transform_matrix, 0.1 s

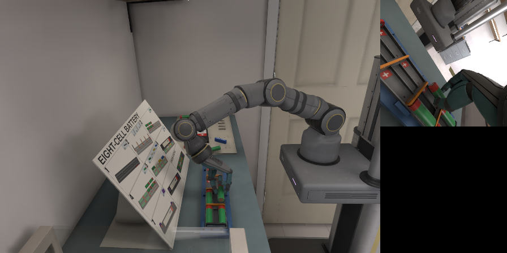R 443 264 913, 1 25 -97, -100 2 0, 6, tips 13 26 105, 13 52 105, 6 38 53. Base. Camera 461 853 1389, 9 -91 -41, -100 -8 -6
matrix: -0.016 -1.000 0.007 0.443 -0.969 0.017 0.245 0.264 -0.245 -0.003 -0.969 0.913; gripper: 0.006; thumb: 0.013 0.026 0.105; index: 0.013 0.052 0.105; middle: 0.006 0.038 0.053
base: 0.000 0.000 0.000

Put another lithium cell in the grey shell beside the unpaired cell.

matrix: 0.001 -1.000 0.003 0.442 -0.970 0.000 0.244 0.264 -0.244 -0.003 -0.970 0.912; gripper: 0.000; thumb: 0.014 0.040 0.100; index: 0.015 0.038 0.101
